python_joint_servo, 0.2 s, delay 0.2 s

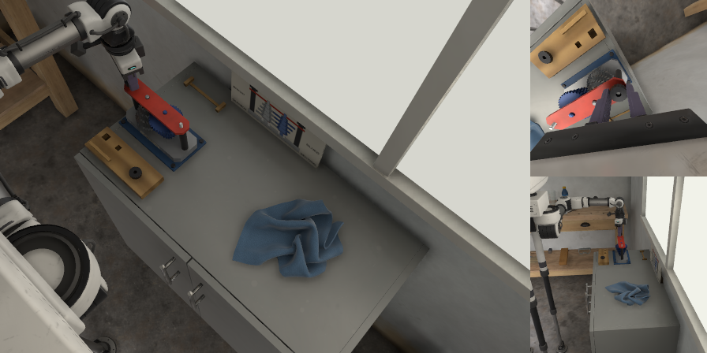R joints -90 95 90 95 -95 -89 12, 637 361 147, 1 0 -100, 30 95 0, 27. Torso joints 661. Base. Camera 292 -293 1081, 37 25 -90, 67 -73 7
arm.servo_j([-1.576, 1.653, 1.573, 1.666, -1.653, -1.553, 0.215])
arm.gripper.move(0.027)
torso.move(0.661)
base.move(0.000, 0.000, 0.000)

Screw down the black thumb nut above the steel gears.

arm.servo_j([-1.575, 1.634, 1.554, 1.663, -1.640, -1.578, 1.119])
arm.gripper.move(0.019)
